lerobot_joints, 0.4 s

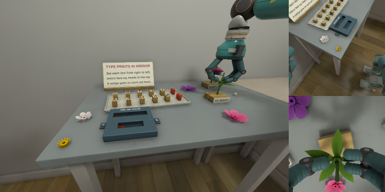R joints 56 78 -34 90 -97 93 -46, 486 -434 78, 1 0 -100, -35 -94 -1, 19, tips 0 -19 130, 12 17 130, -12 18 131. L joints 21 69 24 131 -70 81 -115, 362 234 241, 28 -69 -67, -95 -32 -7, 126, tips 0 75 145, 12 -74 147, -12 -74 147. Torso joints 454. Base. Head -17 26. Camera 194 -27 209, 86 -26 -44, -29 -96 0
{"right_j1.pos": 55.6, "right_j2.pos": 77.7, "right_j3.pos": -34.4, "right_j4.pos": 90.2, "right_j5.pos": -96.5, "right_j6.pos": 93.1, "right_j7.pos": -46.4, "right_grip.pos": 15, "right_thumb_x.pos": 0.0, "right_thumb_y.pos": -18.7, "right_thumb_z.pos": 129.5, "right_index_x.pos": 11.5, "right_index_y.pos": 16.8, "right_index_z.pos": 130.3, "right_middle_x.pos": -11.5, "right_middle_y.pos": 17.6, "right_middle_z.pos": 131.0, "left_j1.pos": 21.0, "left_j2.pos": 69.1, "left_j3.pos": 24.3, "left_j4.pos": 131.3, "left_j5.pos": -70.5, "left_j6.pos": 81.1, "left_j7.pos": -114.6, "left_grip.pos": 100, "left_thumb_x.pos": 0.0, "left_thumb_y.pos": 75.1, "left_thumb_z.pos": 145.4, "left_index_x.pos": 11.5, "left_index_y.pos": -74.1, "left_index_z.pos": 146.5, "left_middle_x.pos": -11.5, "left_middle_y.pos": -74.1, "left_middle_z.pos": 146.5, "t1.pos": 454.1, "forward.pos": 0.0, "left.pos": 0.0, "turn_left.pos": 0.0, "pan.pos": -17.1, "tilt.pos": 26.0}

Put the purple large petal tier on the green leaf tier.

{"right_j1.pos": 56.2, "right_j2.pos": 78.0, "right_j3.pos": -34.2, "right_j4.pos": 90.3, "right_j5.pos": -96.1, "right_j6.pos": 93.8, "right_j7.pos": -46.3, "right_grip.pos": 15, "right_thumb_x.pos": 0.0, "right_thumb_y.pos": -18.3, "right_thumb_z.pos": 129.6, "right_index_x.pos": 11.5, "right_index_y.pos": 17.0, "right_index_z.pos": 130.4, "right_middle_x.pos": -11.5, "right_middle_y.pos": 18.1, "right_middle_z.pos": 130.4, "left_j1.pos": 21.0, "left_j2.pos": 69.1, "left_j3.pos": 24.3, "left_j4.pos": 131.3, "left_j5.pos": -70.5, "left_j6.pos": 81.1, "left_j7.pos": -114.6, "left_grip.pos": 100, "left_thumb_x.pos": 0.0, "left_thumb_y.pos": 75.2, "left_thumb_z.pos": 145.4, "left_index_x.pos": 11.5, "left_index_y.pos": -74.1, "left_index_z.pos": 146.5, "left_middle_x.pos": -11.5, "left_middle_y.pos": -74.1, "left_middle_z.pos": 146.5, "t1.pos": 454.1, "forward.pos": 0.0, "left.pos": 0.0, "turn_left.pos": 0.0, "pan.pos": -17.0, "tilt.pos": 25.9}
